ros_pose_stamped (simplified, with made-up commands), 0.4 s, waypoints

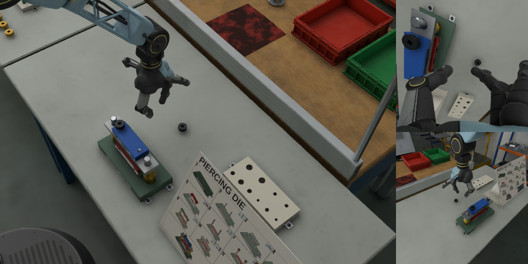R 668 55 1027, -1 -1 -100, 86 51 -1, 42, tips 0 -34 175, 30 123 158, 0 31 178, -30 123 158. Base. Camera 389 -820 2118, 26 54 -80, 90 -43 0
pose: {position: {x: 0.6681, y: 0.0551, z: 1.0272}, orientation: {x: -0.496, y: -0.868, z: 0.004, w: 0.001}}
gripper: {position: 0.0418}
thumb: {thumb_x: 0.0000, thumb_y: -0.0336, thumb_z: 0.1753}
index: {index_x: 0.0303, index_y: 0.1233, index_z: 0.1580}
middle: {middle_x: 0.0000, middle_y: 0.0315, middle_z: 0.1781}
ring: {ring_x: -0.0303, ring_y: 0.1229, ring_z: 0.1582}
base: {forward: 0.0000, left: 0.0000, turn_left: 0.000}

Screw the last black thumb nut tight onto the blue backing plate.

pose: {position: {x: 0.7357, y: 0.0581, z: 0.9736}, orientation: {x: -0.285, y: -0.958, z: 0.001, w: 0.000}}
gripper: {position: 0.0420}
thumb: {thumb_x: 0.0000, thumb_y: -0.0341, thumb_z: 0.1754}
index: {index_x: 0.0303, index_y: 0.1238, index_z: 0.1576}
middle: {middle_x: 0.0000, middle_y: 0.0313, middle_z: 0.1782}
ring: {ring_x: -0.0303, ring_y: 0.1247, ring_z: 0.1572}
